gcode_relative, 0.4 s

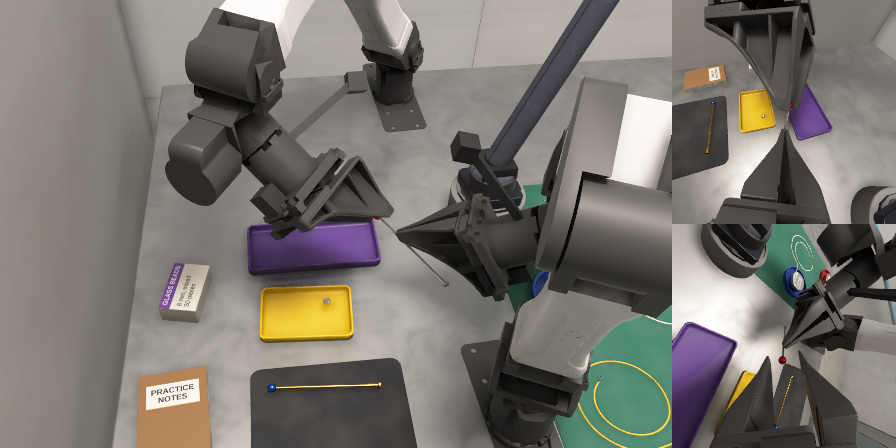R 177 88 125, -62 41 -67, -41 56 72, 36. L 143 109 102, 78 -30 -56, -45 -88 -15, 2. Camera 303 583 635, -11 -68 -72, -99 16 0

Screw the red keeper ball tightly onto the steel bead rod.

T1 G91 G1 X2.1 Y1.1 Z-6.1 A23.6 B-25.0 C27.4 S35.9
T2 G91 G1 X0.0 Y0.0 Z0.0 A0.0 B0.0 C0.0 S0.0
